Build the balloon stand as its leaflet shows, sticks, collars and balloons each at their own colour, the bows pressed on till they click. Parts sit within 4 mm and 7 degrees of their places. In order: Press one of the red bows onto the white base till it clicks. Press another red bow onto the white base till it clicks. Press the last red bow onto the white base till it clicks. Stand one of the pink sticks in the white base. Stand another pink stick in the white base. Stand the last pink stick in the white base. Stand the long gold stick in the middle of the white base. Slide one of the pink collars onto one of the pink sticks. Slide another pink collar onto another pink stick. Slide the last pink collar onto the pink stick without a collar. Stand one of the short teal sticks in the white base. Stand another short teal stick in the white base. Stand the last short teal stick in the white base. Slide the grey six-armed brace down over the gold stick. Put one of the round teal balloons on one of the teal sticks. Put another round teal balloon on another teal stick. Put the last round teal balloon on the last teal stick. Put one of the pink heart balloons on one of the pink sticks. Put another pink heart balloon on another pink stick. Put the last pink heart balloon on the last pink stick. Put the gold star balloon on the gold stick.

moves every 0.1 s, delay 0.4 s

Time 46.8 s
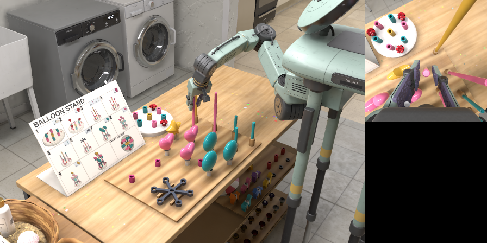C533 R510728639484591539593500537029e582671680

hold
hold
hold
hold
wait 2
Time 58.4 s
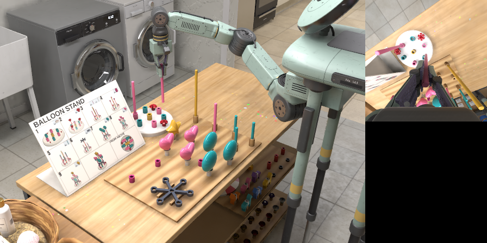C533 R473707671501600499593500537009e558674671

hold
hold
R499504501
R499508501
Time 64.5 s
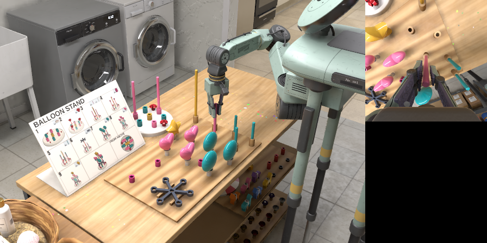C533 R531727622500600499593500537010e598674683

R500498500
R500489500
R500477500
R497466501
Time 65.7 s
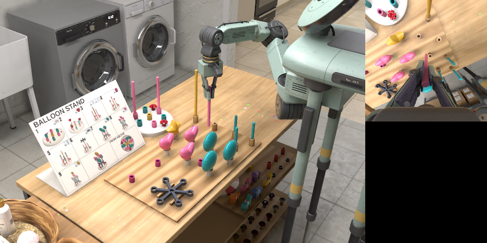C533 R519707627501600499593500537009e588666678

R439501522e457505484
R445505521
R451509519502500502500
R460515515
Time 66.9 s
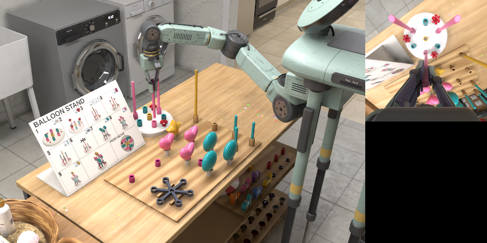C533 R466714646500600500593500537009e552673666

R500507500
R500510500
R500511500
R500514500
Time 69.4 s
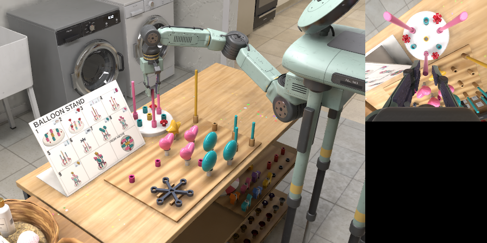C533 R466711646499600499593501537028e552671666

R555476517e549488516
R556482517500500499500e551490514
R553488516
R545496514
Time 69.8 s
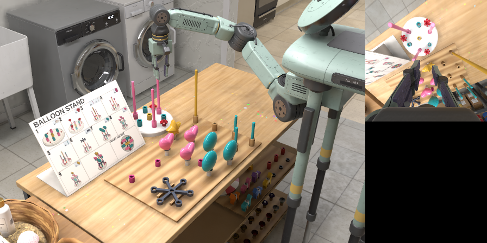C533 R481693651499600500593501537028e566663670

R538505513
R526512509500500499500
R515517505
R506515502
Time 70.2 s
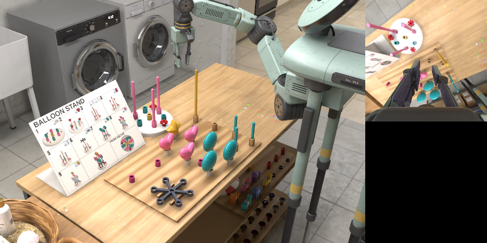C533 R503686658499600500593501537028e586661676

R502508501
hold
hold
hold
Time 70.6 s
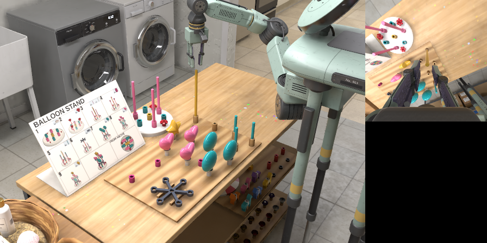C533 R512691661499600500593501537028e594665679

R500519500500500499500e503505503
R499536499e505513507
R499541500e505517508
R500536500e504515507
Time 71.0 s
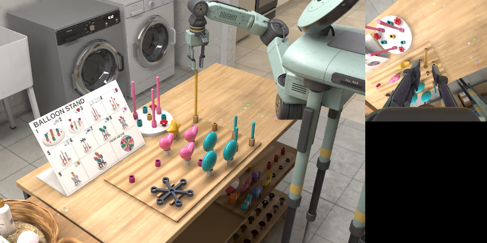C533 R512692661500600500593500537028e594666679

R501527500e504513506
R500519499e502509504
R500510500
hold
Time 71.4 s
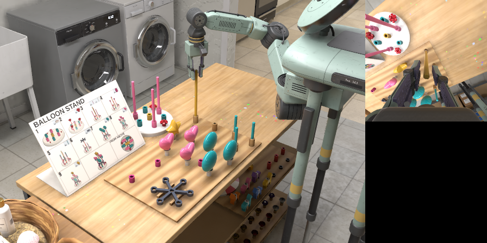C533 R512707661501600500593499537028e596671682

hold
hold
R500500500500500500472
hold
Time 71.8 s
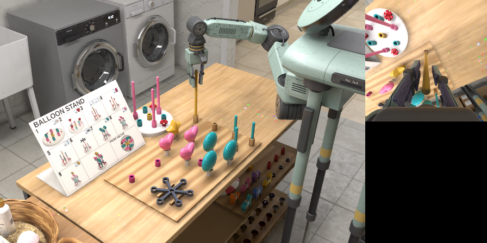C533 R512712661500600500593500537028e597674683

hold
hold
hold
hold
hold
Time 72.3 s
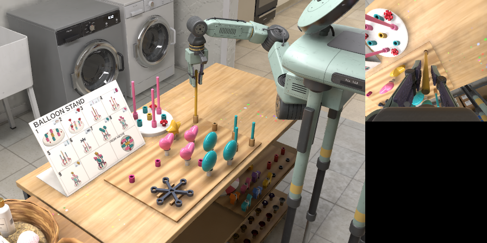C533 R512712661500600500593500537015e597674683

hold
R500498500
R500489500
R499478500
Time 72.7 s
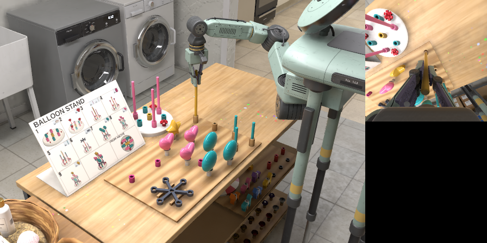C533 R512712661500600500593500537009e597674683

R498467500
R494462500
R478463500e475479487
R460468500
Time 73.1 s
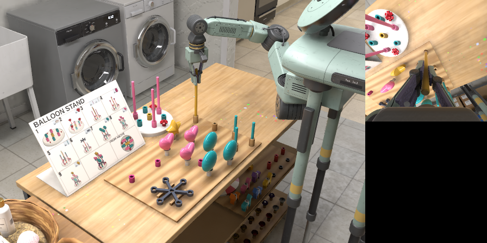C533 R512708661500600500593500537009e596672682

R447478500
R441487501
R439494502
R439499501e444500473
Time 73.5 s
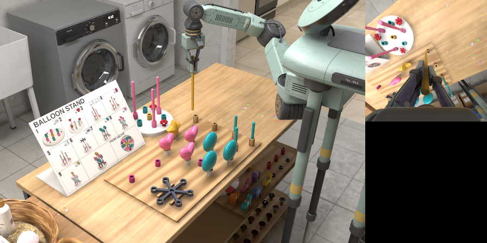C533 R504693661501600499593500537009e586664677

R445505501e451503473
R451508501e457507473
R460514501501500502500e465510479
R470519501e476511486
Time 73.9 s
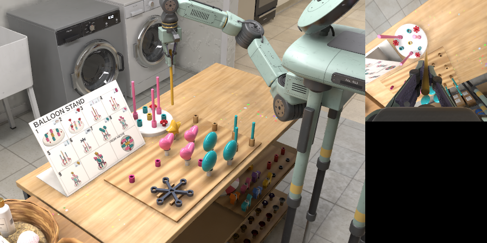C533 R479689661502600499593499537009e561663667

R481521501e487511495
R489520501e495509501
R496512501
hold
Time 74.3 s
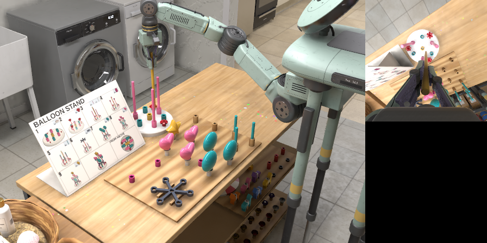C533 R463694661500600499593500537009e546667658

hold
hold
R500503500
R499506500
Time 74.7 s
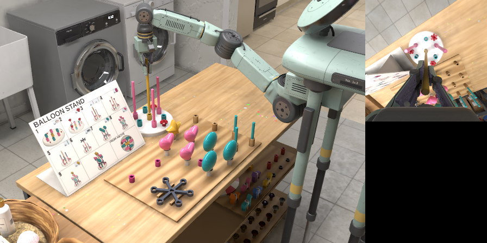C533 R460699662500600500593500537009e545669658

R499510500
R500512499
R500514499
R500515500
R500514500
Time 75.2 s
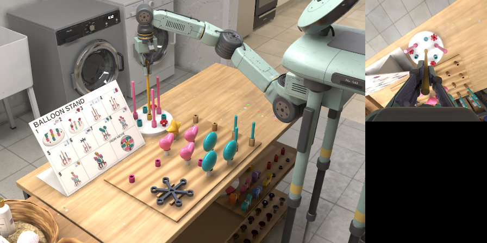C533 R460701662500600500593500537009e545670659

R500511500
R500506500
hold
hold
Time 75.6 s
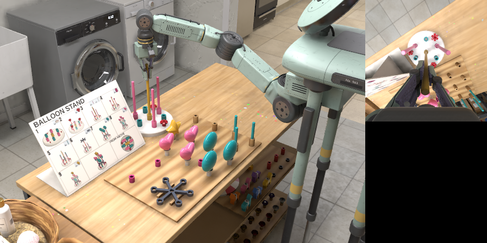C533 R460707662500600500593500537009e546673662

R500501500500500500527
hold
hold
hold
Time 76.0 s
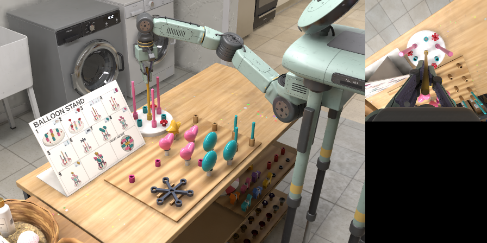C533 R460709662500600500593500537009e546674662

hold
hold
R500494500
R500483500
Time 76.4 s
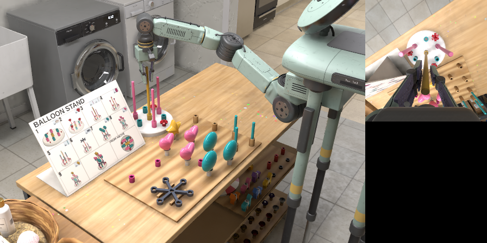C533 R460709662500600500593500537027e546674662

R500470500
R500461500e492481481
R502458493e493478479
R504460479e496479481
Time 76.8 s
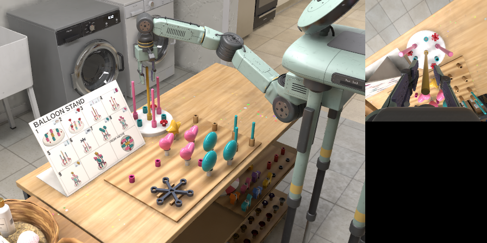C533 R460707662500600500593500537036e546673661

R505478465503499501500
R507503454505498503500
R509524448507497504500
R510533448508497504500e513500513
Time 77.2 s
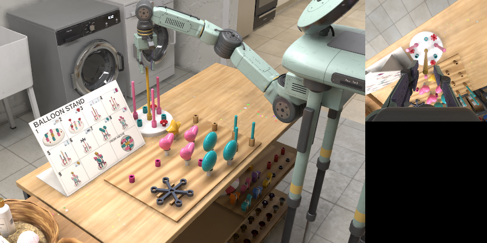C533 R460692660500600500593500537036e543665654

R509536447509497505500e506501507
R509537447509497505500e496511504
R509537447509497505500e489513499
R509536448510497505500
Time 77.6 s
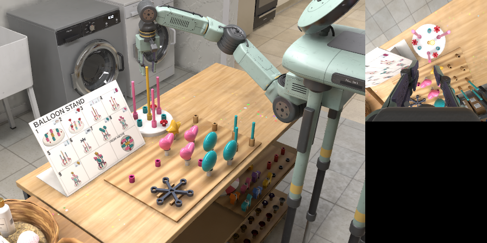C533 R463694641495600508592501540036e549663658

R509536448510497505500
R509537447510497504500e473515482
R509537449509497504500e470517478
R508539450509497504500
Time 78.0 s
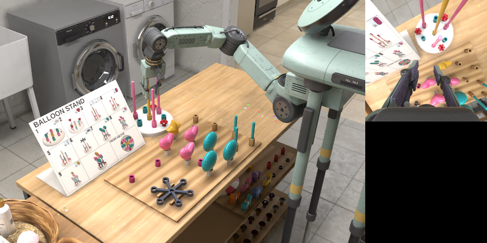C533 R467709619487597522590502544036e546666658

R508537455509498504500
R507539460507498503500
R505538470504498502500
R504536480502499501500e485514484
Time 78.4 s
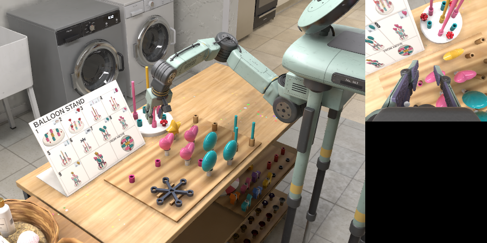C533 R471724598480591535588501548036e534671648

R503532488e490512490
R501525494e494511496
R500518498e497509500
R500508500
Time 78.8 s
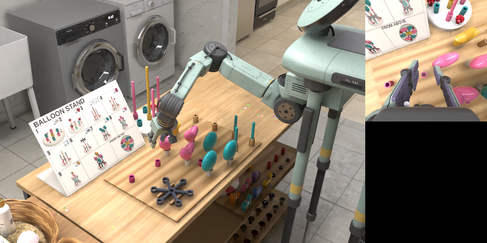C533 R474740583475587543586500550036e525677637

hold
hold
hold
R499511500
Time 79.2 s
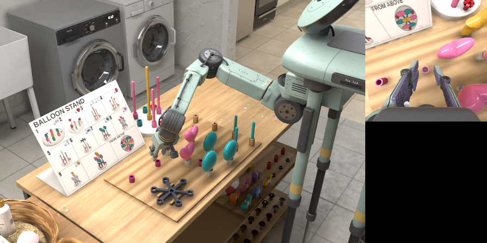C533 R474750580475586544586500550036e523680636

R498520499
R499522499
R499515500
R500508500
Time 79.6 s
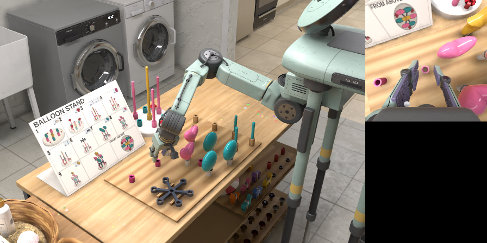C533 R474750581475586543586500550036e523681636

hold
R500500500
hold
R500499500499500500464
